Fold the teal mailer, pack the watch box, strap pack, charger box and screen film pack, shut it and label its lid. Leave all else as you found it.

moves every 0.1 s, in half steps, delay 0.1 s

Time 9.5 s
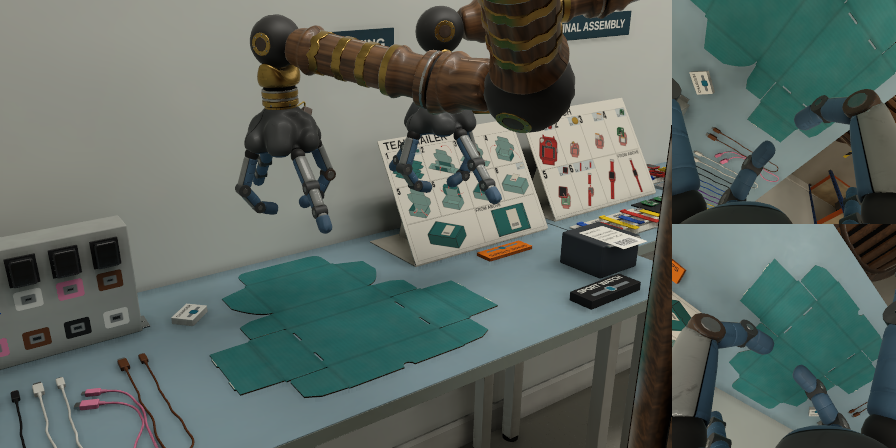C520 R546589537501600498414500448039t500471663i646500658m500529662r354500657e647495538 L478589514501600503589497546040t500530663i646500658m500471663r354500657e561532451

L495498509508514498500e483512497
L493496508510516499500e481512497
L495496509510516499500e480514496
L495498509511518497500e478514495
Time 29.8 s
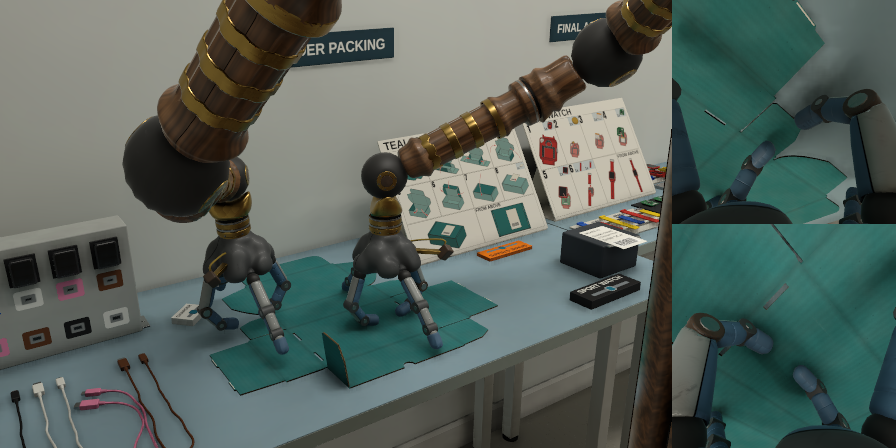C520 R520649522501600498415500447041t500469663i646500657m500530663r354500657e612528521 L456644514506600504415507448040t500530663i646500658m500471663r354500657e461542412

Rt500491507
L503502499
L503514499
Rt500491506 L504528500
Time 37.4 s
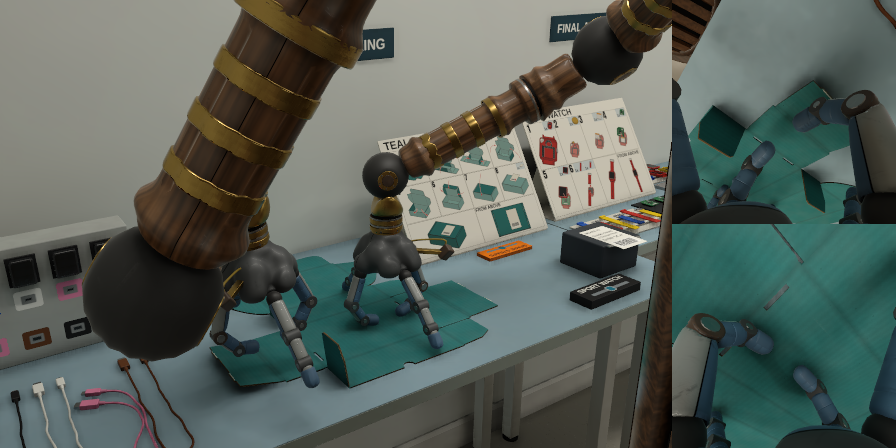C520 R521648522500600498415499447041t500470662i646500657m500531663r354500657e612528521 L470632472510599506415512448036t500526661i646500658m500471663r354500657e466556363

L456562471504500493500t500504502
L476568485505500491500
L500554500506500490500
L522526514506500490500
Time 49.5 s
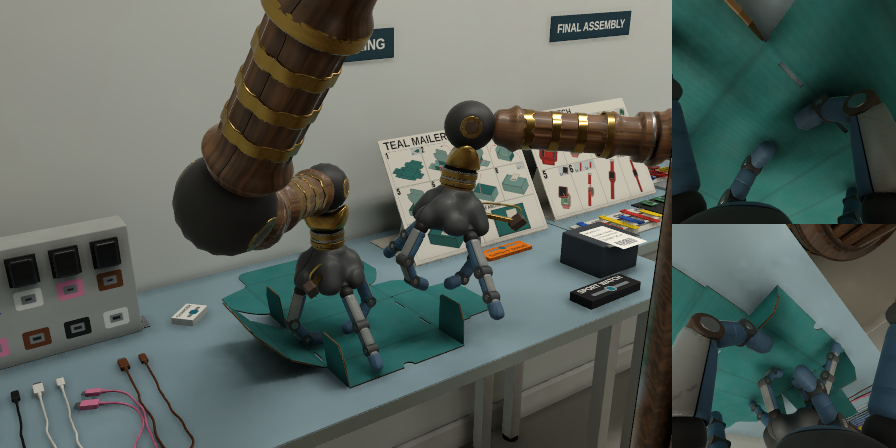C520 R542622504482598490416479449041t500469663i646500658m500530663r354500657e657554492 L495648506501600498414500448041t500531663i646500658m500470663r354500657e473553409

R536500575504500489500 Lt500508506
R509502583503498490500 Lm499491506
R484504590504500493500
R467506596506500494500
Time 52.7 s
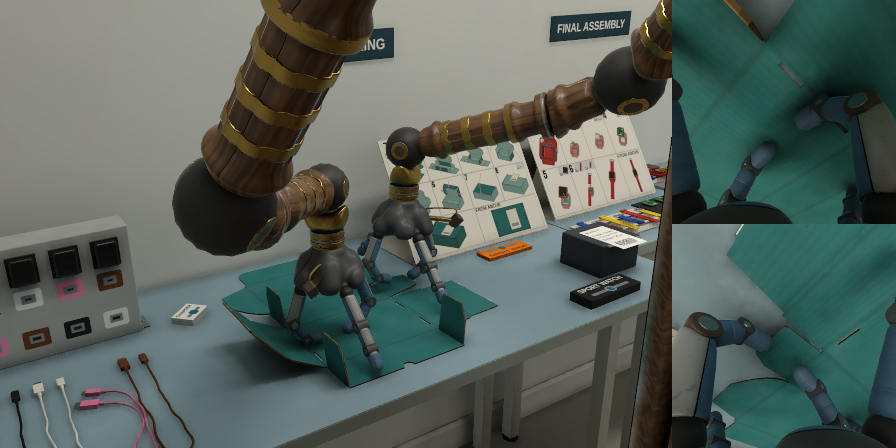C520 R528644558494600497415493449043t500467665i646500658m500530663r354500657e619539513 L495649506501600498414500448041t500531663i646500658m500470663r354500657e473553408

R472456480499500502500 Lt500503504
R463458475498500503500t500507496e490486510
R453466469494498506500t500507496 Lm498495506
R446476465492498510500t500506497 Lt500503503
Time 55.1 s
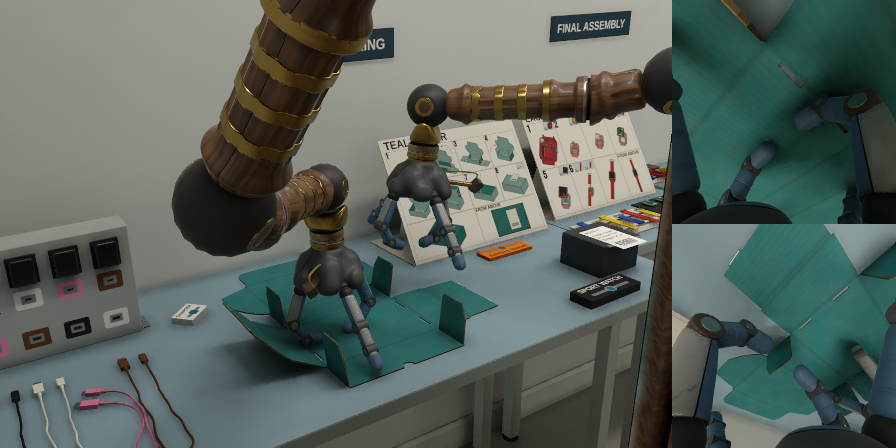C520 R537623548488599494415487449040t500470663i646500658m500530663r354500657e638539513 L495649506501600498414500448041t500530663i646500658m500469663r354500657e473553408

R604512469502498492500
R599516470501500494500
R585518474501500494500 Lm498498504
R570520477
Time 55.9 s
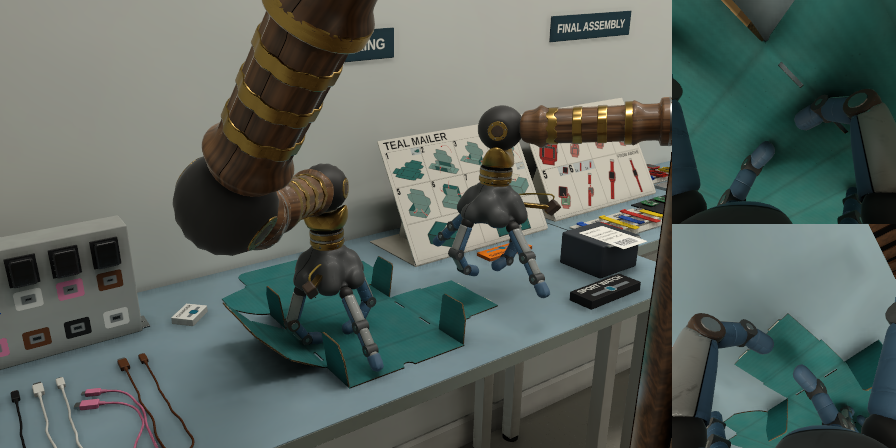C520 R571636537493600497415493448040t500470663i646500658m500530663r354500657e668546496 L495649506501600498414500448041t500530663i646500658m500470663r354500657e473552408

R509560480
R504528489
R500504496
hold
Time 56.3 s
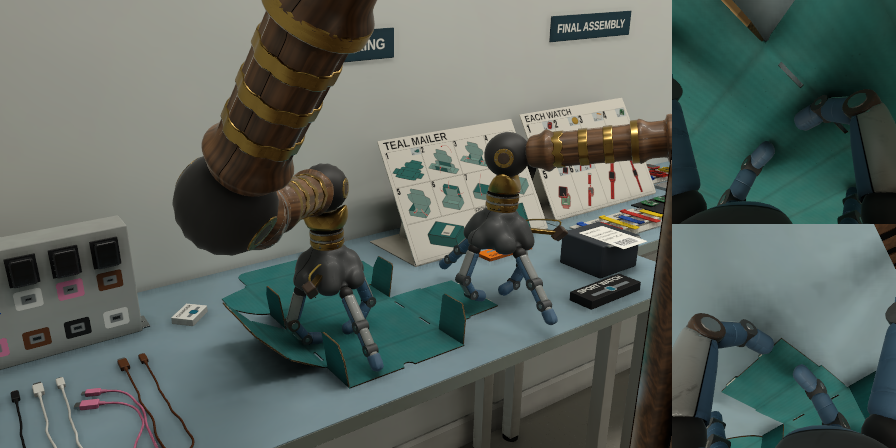C520 R572644535494600497415493448040t500470663i646500658m500530663r354500657e668548493 L495649506501600498414500448041t500530663i646500658m500470663r354500657e473552408

hold
Lm498499504
R498502499
R497516498
R493528496
R491524495
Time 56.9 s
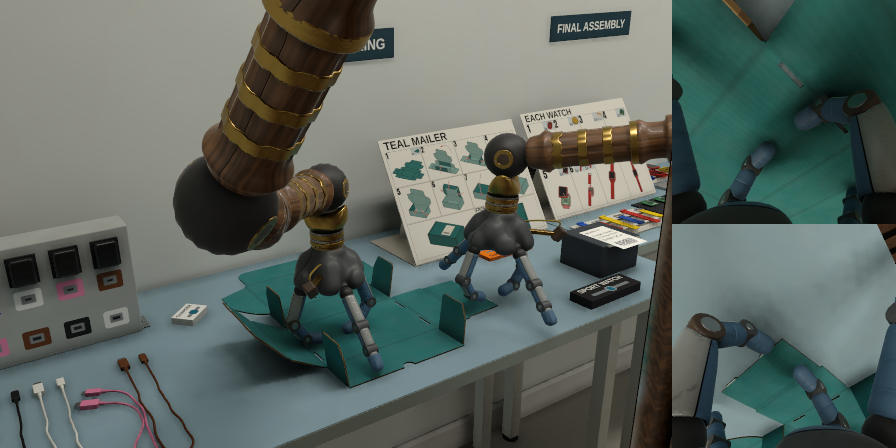C520 R572646535494600497415493448040t500470663i646500658m500530663r354500657e666549493 L495649506501600498414500448041t500530663i646500658m500470663r354500657e473552408

R492514493 Lt500500501
R489506491
R485502490
R487500490
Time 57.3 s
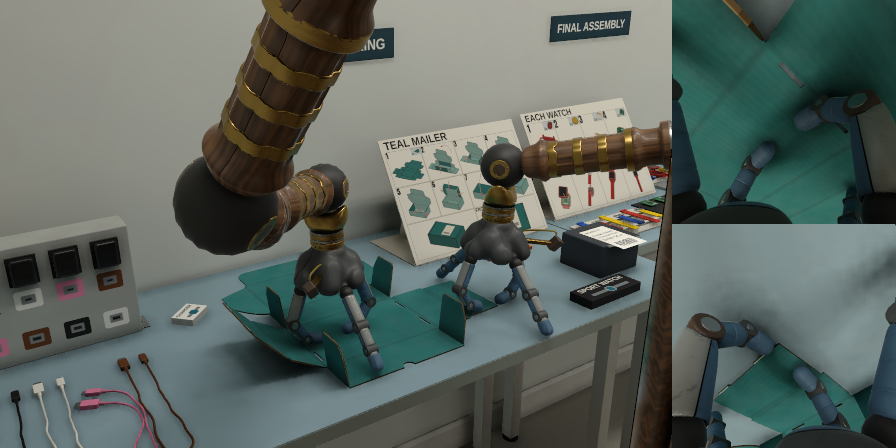C520 R570649534494600497415493448039t500471662i646500658m500530663r354500657e665550493 L495649506501600498414500448040t500530663i646500658m500470663r354500657e473552408

R490498492t500499501m499500500
R492488493 Lm499498504
R494478494t500501500
R492468493t500503499
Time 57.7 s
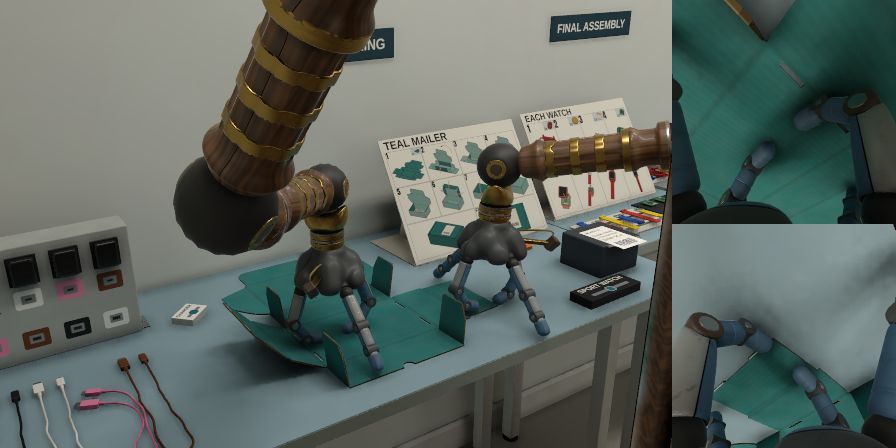C520 R569648533494600497415493448042t500468664i646500658m500530663r354500657e664550493 L495649506502600498414500448040t500530662i646500658m500470663r354500657e473552408

R487460490
R478454486497500501500t500505498
R471452482496500503500t500506496
R462456474497500505500t500508495 Lt500500502
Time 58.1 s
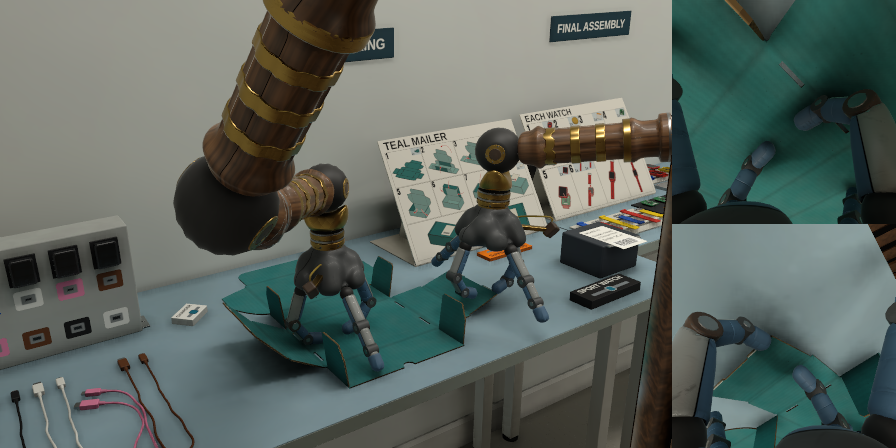C520 R567640532494600496415493448044t500466666i646500658m500530663r354500657e665549494 L495649506502600498414500448040t500530662i646500658m500470663r354500657e473552408

R463462475497500505500
R492478493497498505500t500507496 Lm499497505
R530498517497498505500t500503499
R550530530496500507500t500498501 Lm499498504
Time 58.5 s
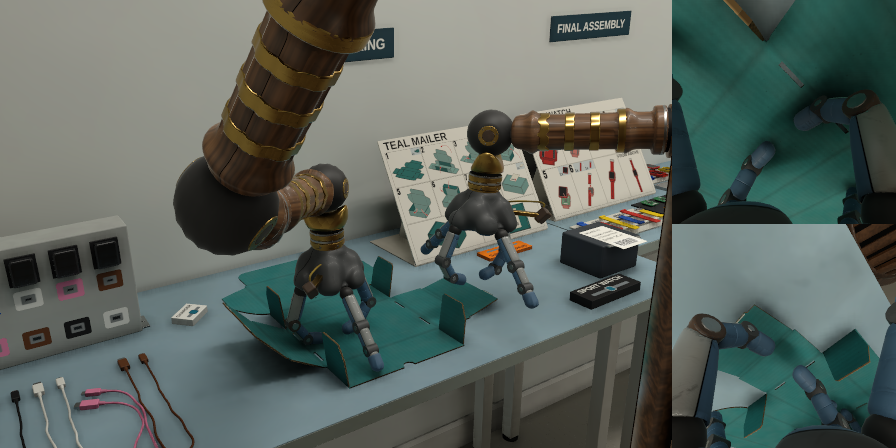C520 R562632529491599495415490448037t500473661i646500658m500530663r354500657e664549495 L495649506502600498414501448040t500529662i646500658m500470663r354500657e473552408

R547560526495500509500t500497502 Lm499498504
R523568513494500510500t500497502
R500556500494500510500 Lt500502502
R478528486494500510500
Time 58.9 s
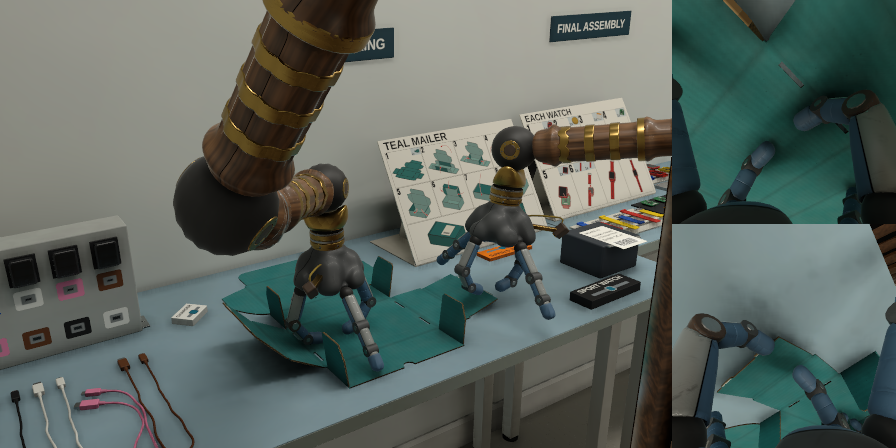C520 R570643534485598491416482448039t500471662i646500658m500530663r354500657e669549491 L495649506501600498414500448039t500529663i646500658m500470663r354500657e473553408

R466496479495502509500
R464464482495502509500
R466440490495500509500
R462424490495500509500 Lt500502502
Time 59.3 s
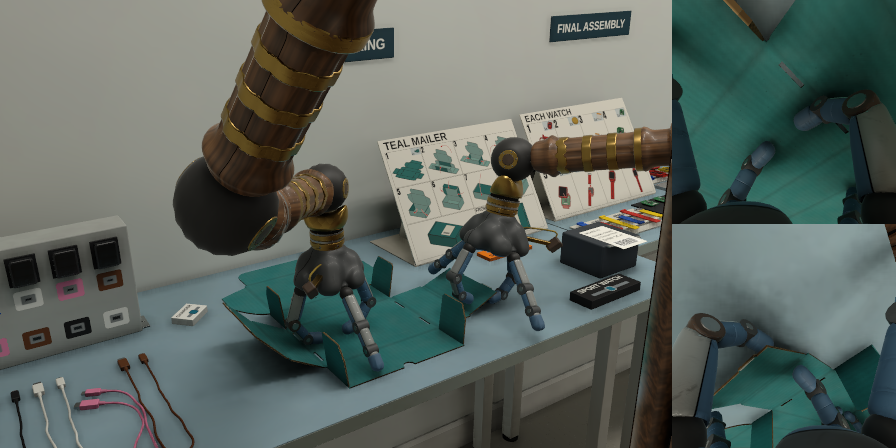C520 R564643531478597487417474450040t500470663i646500658m500530663r354500657e667551489 L495649506502600498414501448040t500529662i646500658m500470663r354500657e473553408

R452416483495500509500
R439420473495500509500 Lm500497504
R429430463493498508500 Lt500502502
R419446453494498506500
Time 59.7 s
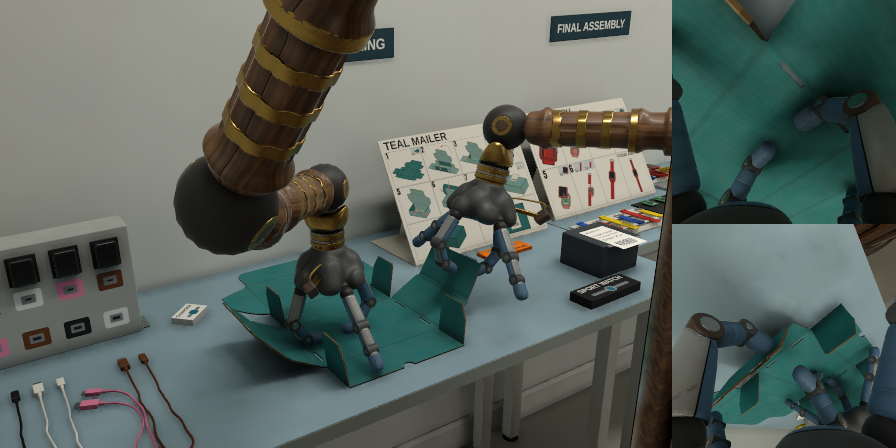C520 R552624526471594483420466451040t500469663i646500658m500530663r354500657e664551492 L495649506501600498414500448040t500529662i646500658m500470663r354500657e473552408

R416460449497500505500t500501499
R435472457
R465478476501500498500t500501499
R510470508507500492500 Lm500497505
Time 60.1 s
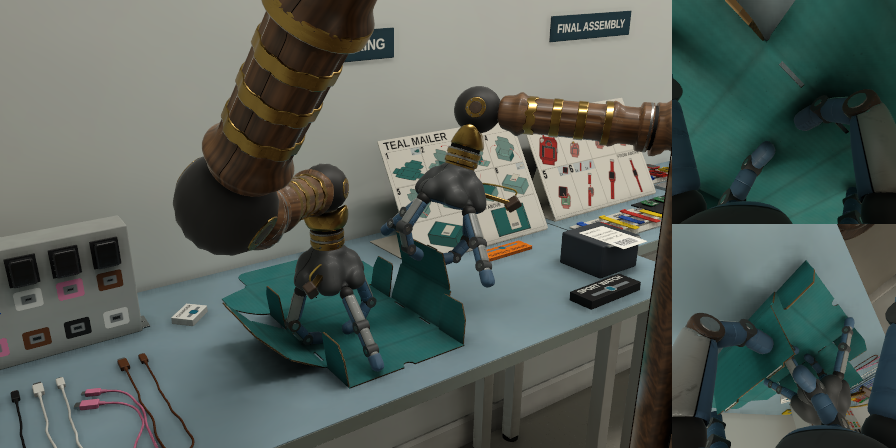C520 R538617518469593481421463452040t500470663i646500658m500530663r354500657e657552493 L495649506502600498415501448040t500529662i646500658m500470662r354500657e473552408

R542454532510500487500
R535426536510500483500t500501500
R510412526510500483500
R497438514507500488500 Lt500502503m500496505
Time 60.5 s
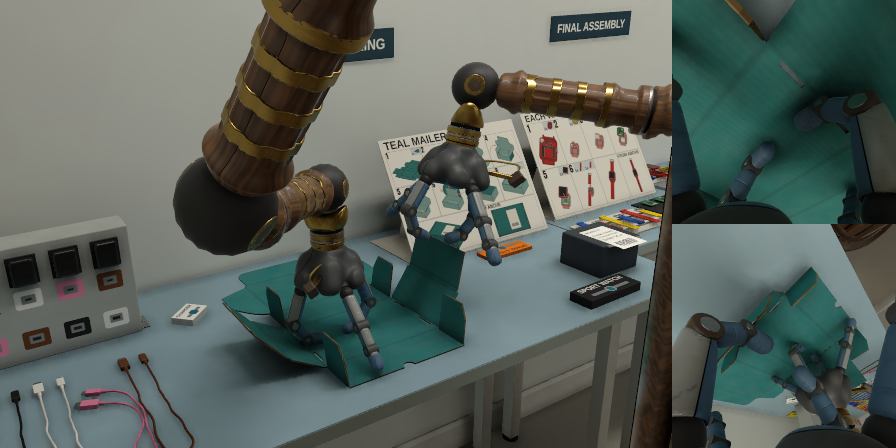C520 R543607522477596486418473450040t500470662i646500658m500530663r354500657e658547500 L495649506502600498415500448040t500530662i646500658m500471663r354500657e473553408

hold
Rt500499500
hold
hold
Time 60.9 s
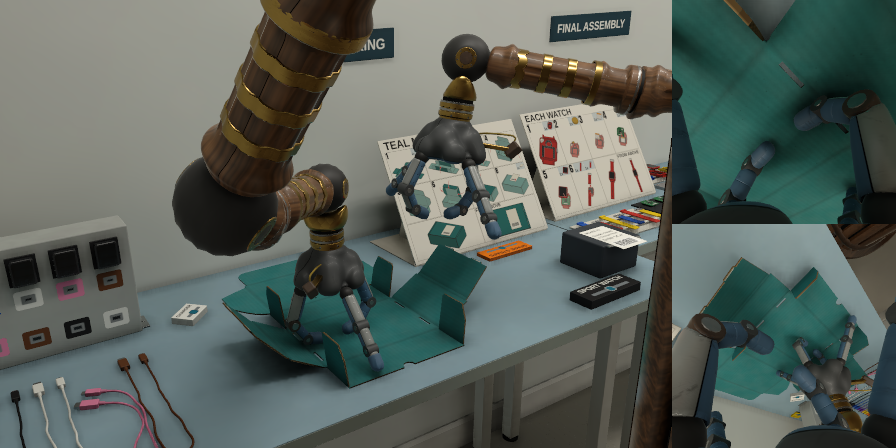C520 R543599525482598489416479449039t500471662i646500658m499530663r354500657e655543505 L495649506502600498415501448040t500529662i646500658m500470663r354500657e473553408

Lt500503503
R506498494500506500500 L497510494
R518498485503518499500 L497500494
R526498478503526499500e527516472 L497486494
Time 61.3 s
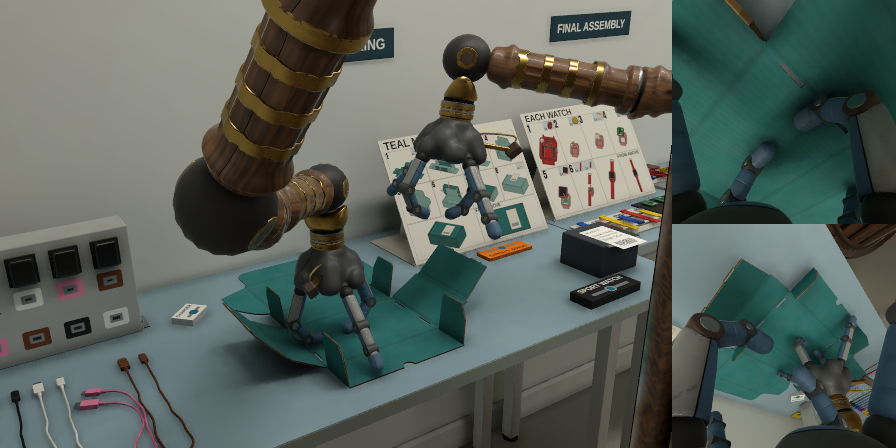C520 R544599524482598490415479451040t500470663i646500658m499530663r354500657e656544505 L495649506502600498415500448040t500529663i646500658m500470663r354500657e473553408

R531496476503528499500e527518467 L498474495
R533496477504530497500e525520463 L497466496500496500500t500499499m500499500
R531498476504530497500 L497460498500492500500t500498498m500502497
R530498475504530497500 L497458498500484500500m500503496
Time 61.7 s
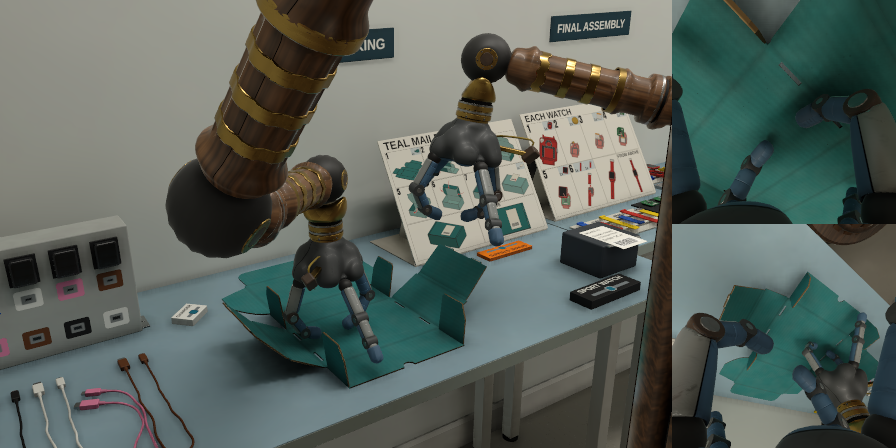C520 R551598520481598497406481472040t500470663i646500658m499530663r354500657e664549494 L494643506501600498416500446045t500531665i646500658m500467667r354500657e472552406

R530498475503528499500 L496456500501476498500
R530500478503528499500 L494454499501468498500
R530500478502530497500 L494450499501462498500
R530498475502530497500 L494448499501456498500e500502496
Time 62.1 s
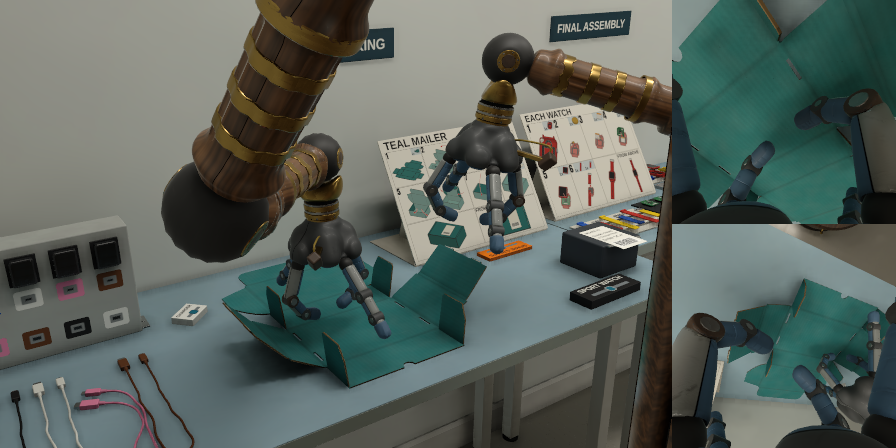C520 R557598516481598503402481490040t500470663i646500658m499530663r354500657e668552487 L494634506502600499426501433041t500530663i646500658m500470663r354500657e472553405

R529498477504528497500 L492446498501450498500
R530498478504528497500 L491442500501444498500
R530498478501528498500 L491438500502440497500
R523498483501522498500 L494450499501452498500
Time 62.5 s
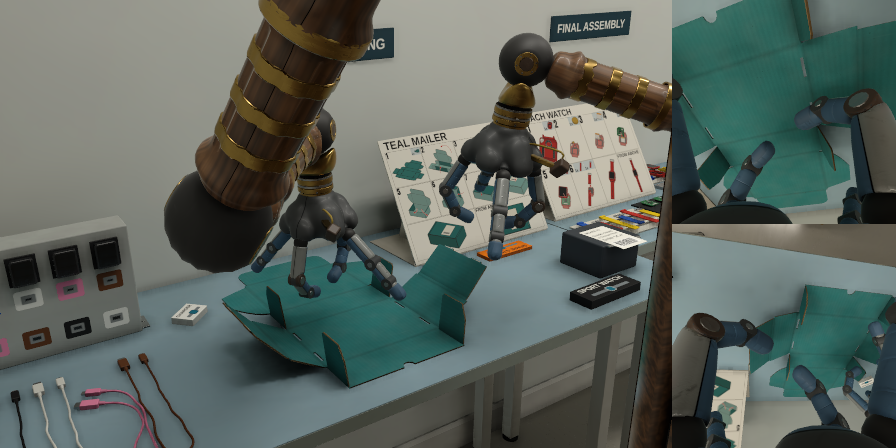C520 R563598512483598509402482512040t500470663i646500658m499530663r354500657e672555479 L492622506504600501456503410041t500530663i646500658m500470663r354500657e473555402

R510500490501510498500 L497478498500476500500
R502500497
hold
R501498498500500500500
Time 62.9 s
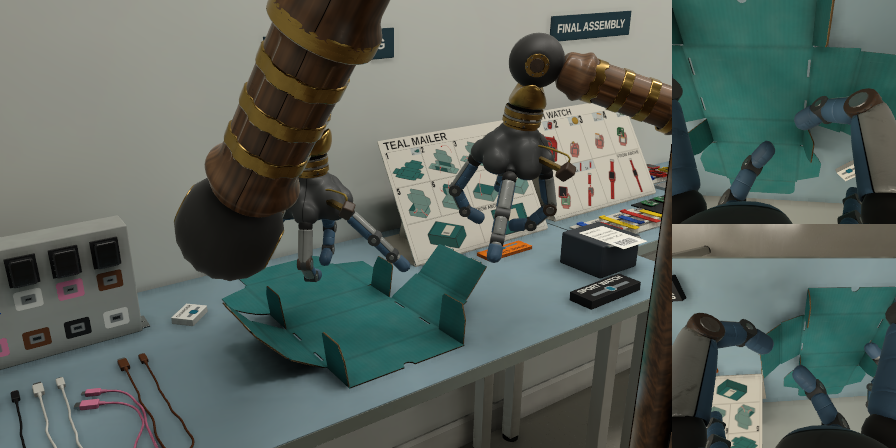C520 R566598510485598511404483522040t500470663i646500658m499530663r354500657e674556476 L491616507504600503477504403041t500530663i646500658m500470663r354500657e475556401

R500498496
hold
hold
Rt500500501m501501501 L501498498
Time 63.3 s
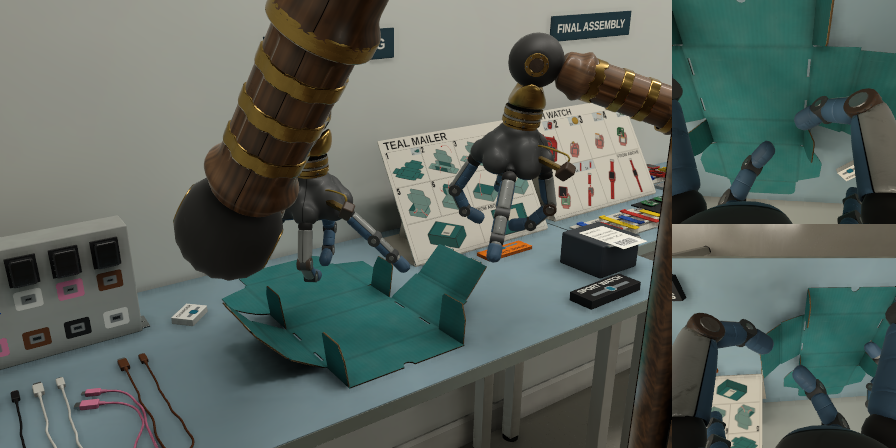C520 R566598510485598511404483522040t500470663i646500658m499530663r354500657e674556475 L491616507504600503477504403041t500530663i646500658m500470663r354500657e475556401

Rt500491507i495500504m501510507r505500504
Rt500471516i484500512m500534518r516500512
Rt500444518i472500518m500555518r528500518
Rt500434509i470500516m500567508r530500516
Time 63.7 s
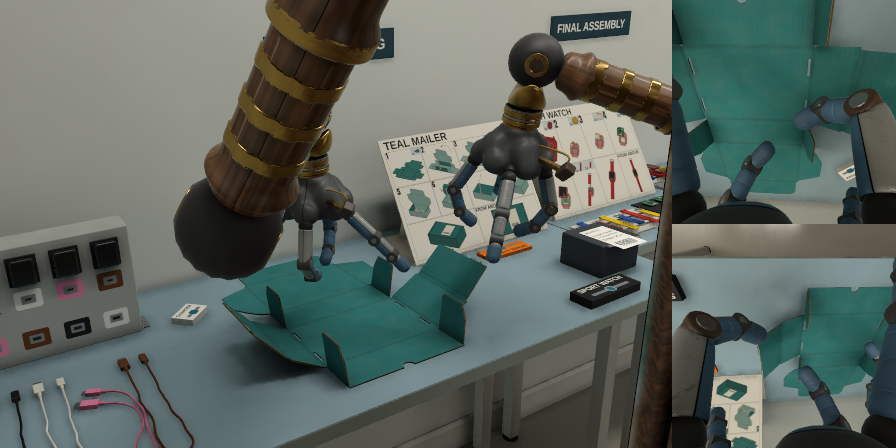C520 R566598510485598511404483522078t500452675i637500665m500549676r363500665e674556475 L491616507504600503477504403041t500530663i646500658m500470663r354500657e475556402

Rt500455501i478500511r522500511
Rt500473496m500528496
hold
hold
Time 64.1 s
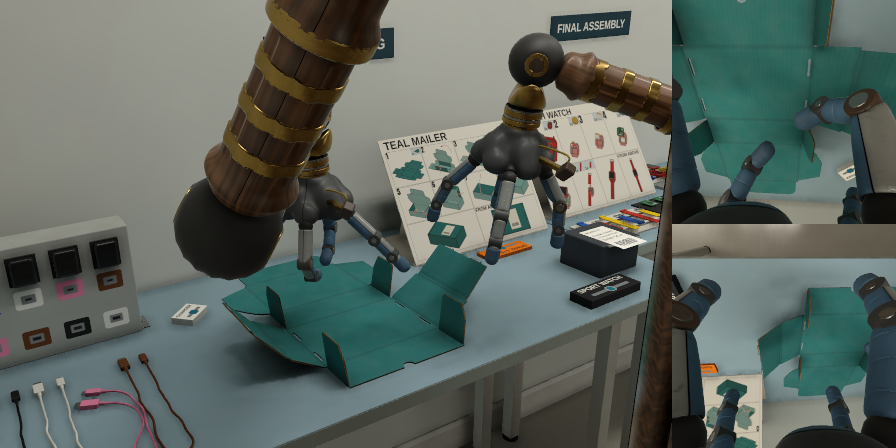C520 R566598510485598511404483522194t500393680i611500679m500607680r389500679e674556475 L491616507504600503477504403041t500530663i646500658m500470663r354500657e475556402

hold
Rm500501500 Lt500510507i495500504m500491507r505500504
Lt500533517i484500512m500466517r516500512
Lt500561518i472500518m500445518r528500518
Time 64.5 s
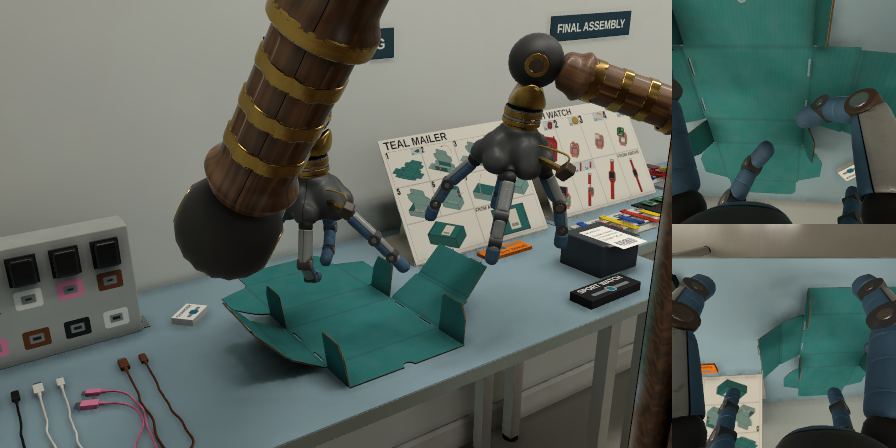C520 R566598510485598511404483522195t500390679i610500679m500610679r390500679e674556475 L491616507504600503477504403062t500541672i641500662m500460671r359500662e475556402

Lt500563509i470500517m500433509r530500517
Lt500543500i478500511m500451500r522500511
Lt500523496m500472496
Lt500510497m500490497
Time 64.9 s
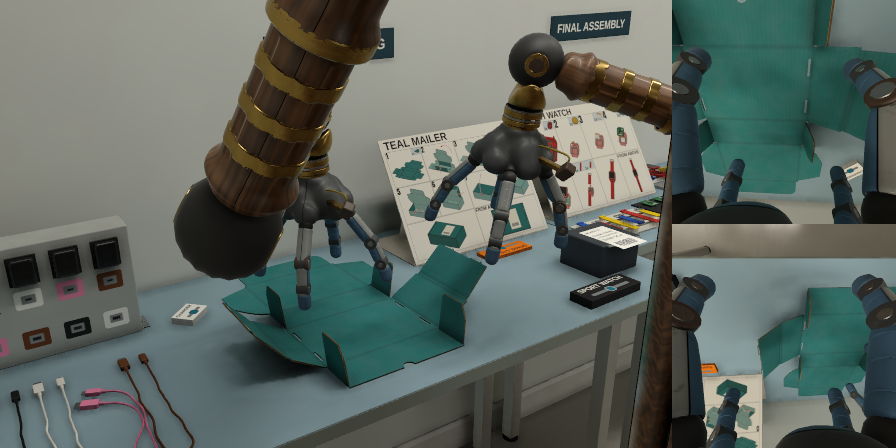C520 R566598510485598511404483522195t500390679i610500679m500610679r390500679e674556475 L491616507504600503477504403187t500603681i613500678m500396681r387500678e475556402

hold
Rt500503500i497500500m500497500r503500500 Lt500495499i496500500m500501499r504500500
R498502495502500501500t500509500i491500500m500491500r509500500 L503498499t500487500i491500500m500508500r509500500
R496506491504500500500t500512500i489500500m500489500r512500500 L505498503i488500500m500511500r512500500
